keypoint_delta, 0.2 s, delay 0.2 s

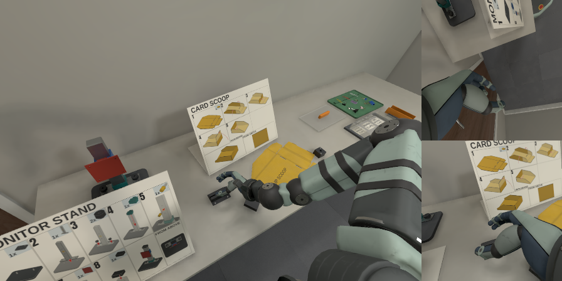R 31 587 347, -79 62 0, 14 17 98, 52, tips 12 7 105, 20 72 105, 5 72 106, -8 34 55. L -620 339 78, -50 49 -71, -13 -86 -49, 17, tips 12 -19 105, 13 -60 105, 6 -37 62, -8 -34 55. Base. Head -23 46. Camera 692, 0 72 70, 100 0 0

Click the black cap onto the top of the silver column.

R584512457512530541543517544i500501500m500500500r500500499 L501500500500499500500499500t500500500i500500500m500500500r500500500 B500500500 E500500
